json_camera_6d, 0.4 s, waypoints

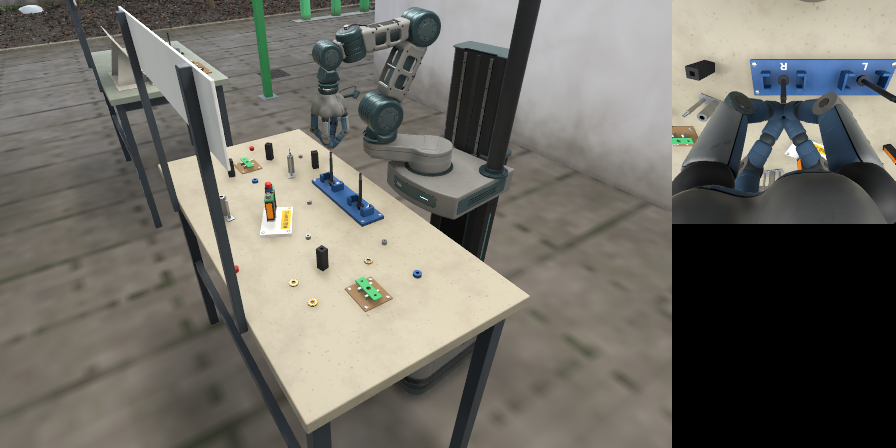R -18 -256 1333, 3 82 58, -24 57 -79, 5, tips 0 -13 155, 12 0 155, 0 12 155, -12 0 155. Base. Camera 732, -2 -81 -58
{"arm": {"position": [-0.018, -0.256, 1.333], "rotation": [0.970, 0.118, -0.210, -0.240, 0.567, -0.788], "gripper": 0.005, "thumb": [0.000, -0.013, 0.155], "index": [0.012, 0.000, 0.155], "middle": [0.000, 0.012, 0.155], "ring": [-0.012, 0.000, 0.155]}, "base": [0.000, 0.000, 0.000]}

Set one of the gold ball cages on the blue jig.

{"arm": {"position": [-0.017, -0.203, 1.372], "rotation": [0.971, 0.116, -0.208, -0.236, 0.567, -0.789], "gripper": 0.000, "thumb": [0.000, -0.005, 0.151], "index": [-0.003, 0.000, 0.146], "middle": [0.000, -0.004, 0.146], "ring": [0.003, 0.000, 0.146]}, "base": [0.000, 0.000, 0.000]}
